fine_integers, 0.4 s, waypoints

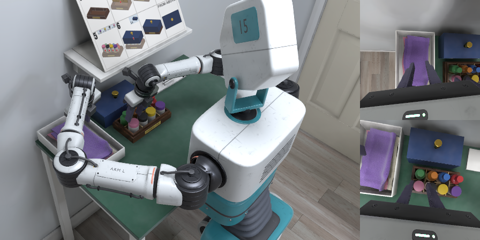R 526 -35 105, 30 -2 -95, -4 -100 0, 44. L 602 150 141, 30 -12 -95, 10 -98 15, 37. Base. Camera -263 754 1194, 41 -58 -70, -76 -64 8
52576,-3496,10458,30925,-680,4825,4372,60234,15006,14140,29642,1836,4494,3704,0,0,0

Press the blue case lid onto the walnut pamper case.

54278,-4662,12693,30189,-655,8091,4672,60226,15005,14144,29644,1837,4496,3704,-4,-4,2
